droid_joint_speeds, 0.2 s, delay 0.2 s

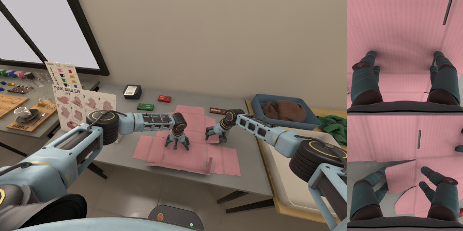R joints 67 25 -94 55 93 -61 -64, 555 -151 832, -1 23 -97, -2 97 23, 63, tips 19 -40 131, 19 39 131, -19 40 131, -19 -40 131. L joints 66 16 -99 70 72 -68 -30, 481 59 814, 1 0 -100, -1 100 0, 112, tips 19 66 131, 19 -66 131, -19 -66 131, -19 66 131. Torso joints 785. Base. Camera 127 14 1483, 65 12 -75, 19 -98 0

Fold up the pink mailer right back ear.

[-0.02, -0.15, 0.19, 0.00, 0.26, 0.04, -0.02, 0.43, 0.000, 0.000, 0.000, 0.000, 0.000, 0.000, 0.000, 0.000, 0.000, 0.000, 0.000, 0.000, 0.00, 0.00, 0.00, 0.00, 0.00, 0.00, 0.00, 0.10, 0.000, 0.000, 0.000, 0.000, 0.000, 0.000, 0.000, 0.000, 0.000, 0.000, 0.009, -0.006, 0.000, 0.000, 0.000, 0.00]
